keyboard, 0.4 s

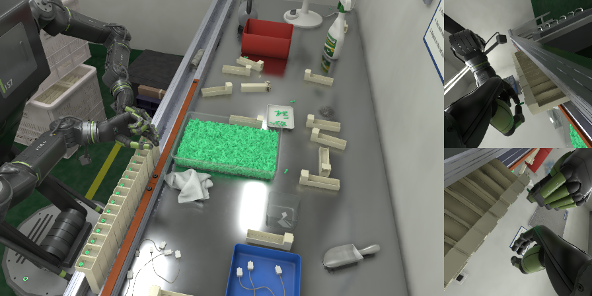R -155 667 703, 87 2 -50, 50 1 87, 8, tips 14 35 124, 24 59 125, 6 59 125, -10 40 66, -21 39 60. L -186 725 825, 87 27 -41, 41 6 91, 0, tips 18 -38 106, 19 -55 108, 6 -44 66, -10 -42 59, -22 -40 54. Base. Camera 870, 3 69 72, 100 -4 0

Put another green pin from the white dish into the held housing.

R> x1 L> f9 w1
